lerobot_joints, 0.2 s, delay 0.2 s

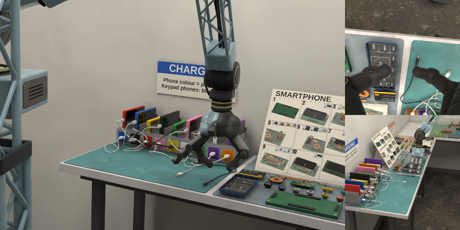R joints 81 56 33 106 128 -30 92, 432 -541 69, 7 -2 -100, 30 96 0, 41, tips 0 -35 159, 30 125 157, 0 29 160, -30 124 157. Torso joints 644. Camera -938 -542 495, 97 10 -20, 12 -99 5
{"j1.pos": 81.4, "j2.pos": 56.1, "j3.pos": 32.5, "j4.pos": 105.6, "j5.pos": 127.5, "j6.pos": -30.2, "j7.pos": 92.2, "grip.pos": 27, "thumb_x.pos": 0.0, "thumb_y.pos": -34.5, "thumb_z.pos": 159.0, "index_x.pos": 30.3, "index_y.pos": 124.7, "index_z.pos": 156.9, "middle_x.pos": 0.0, "middle_y.pos": 29.3, "middle_z.pos": 160.3, "ring_x.pos": -30.3, "ring_y.pos": 124.1, "ring_z.pos": 157.3, "t1.pos": 644.0}

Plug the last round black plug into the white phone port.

{"j1.pos": 77.6, "j2.pos": 55.7, "j3.pos": 30.9, "j4.pos": 106.9, "j5.pos": 126.2, "j6.pos": -29.0, "j7.pos": 95.7, "grip.pos": 16, "thumb_x.pos": 0.0, "thumb_y.pos": -28.2, "thumb_z.pos": 157.6, "index_x.pos": 30.3, "index_y.pos": 124.6, "index_z.pos": 156.9, "middle_x.pos": 0.0, "middle_y.pos": 18.3, "middle_z.pos": 160.1, "ring_x.pos": -30.3, "ring_y.pos": 123.8, "ring_z.pos": 157.5, "t1.pos": 643.9}
